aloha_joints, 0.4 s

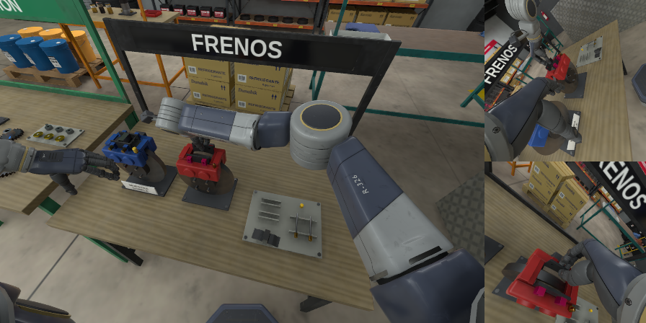R joints -20 91 -101 46 59 -78 85, 599 135 266, 2 -3 -100, 97 -24 3, 0, tips 15 40 124, 23 55 126, 6 55 125, -10 43 56, -22 42 51. L joints -102 -62 123 73 99 -100 -78, 437 414 276, 11 -13 -99, -35 92 -16, 96, tips 15 12 123, 21 -106 124, 4 -106 125, -13 -107 122, -28 -104 102. Torso joints 644. Base. Head 0 49. Camera 113 3 742, 66 0 -75, 0 -100 0
[-1.778, -1.088, 2.146, 1.282, 1.725, -1.744, -1.353, 1.00, 0.015, 0.012, 0.123, 0.021, -0.106, 0.124, 0.004, -0.106, 0.125, -0.013, -0.107, 0.122, -0.028, -0.104, 0.102, -0.343, 1.586, -1.759, 0.801, 1.033, -1.366, 1.487, 0.00, 0.015, 0.040, 0.124, 0.023, 0.055, 0.126, 0.006, 0.055, 0.125, -0.010, 0.043, 0.056, -0.022, 0.042, 0.051, 0.644, 0.000, 0.000, 0.000, 0.001, 0.850]

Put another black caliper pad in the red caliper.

[-1.778, -1.087, 2.146, 1.283, 1.725, -1.744, -1.352, 1.00, 0.015, 0.012, 0.123, 0.021, -0.106, 0.124, 0.004, -0.106, 0.125, -0.013, -0.107, 0.122, -0.028, -0.104, 0.102, -0.343, 1.575, -1.761, 0.798, 1.026, -1.359, 1.491, 0.00, 0.015, 0.041, 0.124, 0.023, 0.055, 0.126, 0.006, 0.054, 0.125, -0.010, 0.042, 0.056, -0.022, 0.042, 0.051, 0.644, 0.000, 0.000, 0.000, 0.001, 0.850]
